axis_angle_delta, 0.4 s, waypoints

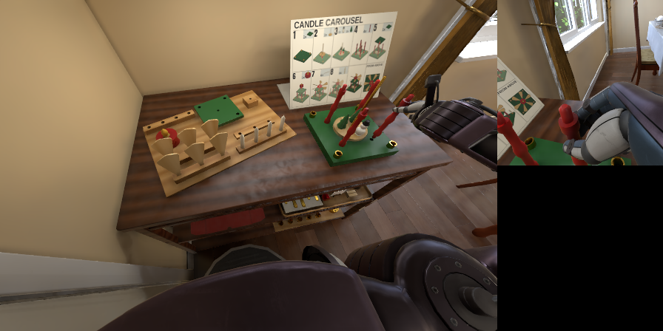R 416 -535 162, 78 -1 -62, -1 -100 2, 10, tips 12 26 105, 21 48 106, 6 49 106, -8 34 51, -18 34 46. Base. Camera 118 -18 481, 53 -12 -84, -22 -98 0

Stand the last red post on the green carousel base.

position: 0.0 0.1 -1.3; gripper: 0.0; thumb: 0.1 0.8 -0.2; index: -0.1 -0.4 -0.1; middle: 0.0 -0.4 -0.1; ring: 0.0 0.0 0.0; little: 0.0 0.0 0.0
base: 0.0 0.0 0.0
